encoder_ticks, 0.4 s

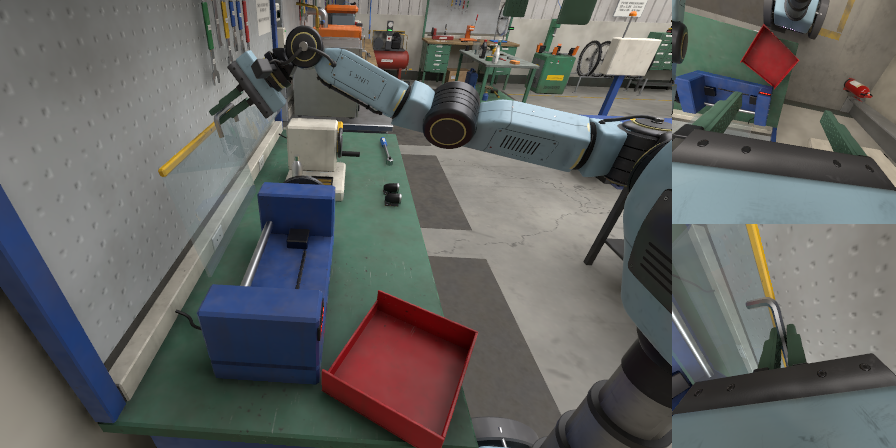R joints 91 16 -25 27 -139 61 -99, 781 -316 472, 81 15 -56, 57 0 82, 10. L joints 150 -6 -113 44 -28 115 -128, 356 -20 671, 0 0 -100, 0 100 0, 110. Torso joints 379. Camera 519 354 673, 3 -83 -55, -100 -6 2
3080,2228,1762,2354,469,2738,919,10,3759,1977,761,2548,1735,3359,592,110,379

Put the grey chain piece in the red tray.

3079,2223,1762,2351,472,2734,916,30,3759,1977,762,2547,1735,3359,593,110,379
